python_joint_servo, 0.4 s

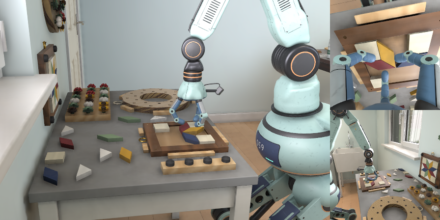R joints 10 9 136 11 25 -65, 295 -47 41, 0 5 -100, 71 71 3, 46, tips 0 -31 133, 27 15 132, -26 15 132. Torso joints 167. Base. Camera 667 945 443, -26 -91 -32, -96 27 1
arm.servo_j([0.181, 0.158, 2.374, 0.190, 0.437, -1.135])
arm.gripper.move(0.046)
arm.move_thumb(0.000, -0.031, 0.133)
arm.move_index(0.027, 0.015, 0.132)
arm.move_middle(-0.026, 0.015, 0.132)
torso.move(0.167)
base.move(0.000, 0.000, 0.000)

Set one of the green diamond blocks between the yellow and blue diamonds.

arm.servo_j([0.284, 0.222, 2.177, 0.156, 0.577, -0.981])
arm.gripper.move(0.047)
arm.move_thumb(0.000, -0.032, 0.133)
arm.move_index(0.028, 0.016, 0.132)
arm.move_middle(-0.027, 0.016, 0.132)
